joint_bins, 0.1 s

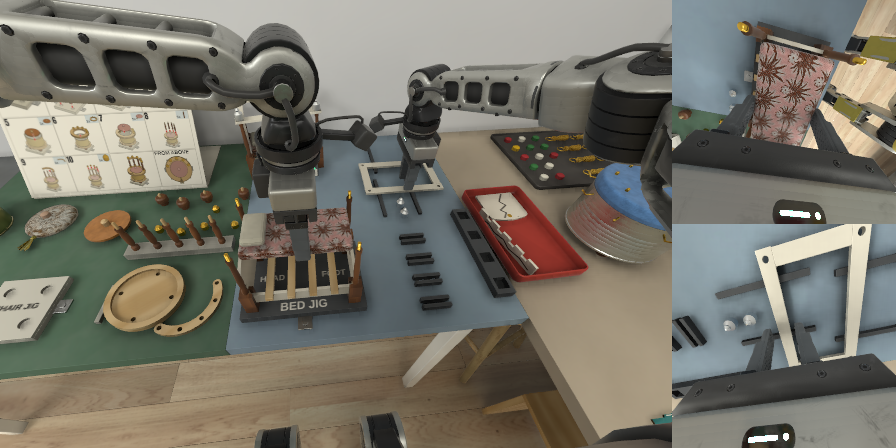R joints 92 24 -114 52 -74 73 -64, 589 -227 41, 0 0 -100, 100 -2 0, 30. L joints 104 18 -100 105 -78 81 -5, 374 12 147, 0 0 -100, -100 1 0, 76. Torso joints 374. Base. Head -6 49. Camera 118 -9 444, 66 -7 -75, -11 -99 0

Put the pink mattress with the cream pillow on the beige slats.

128 128 128 128 128 128 128 70 127 128 127 128 127 127 128 169 128 128 128 128 128 128
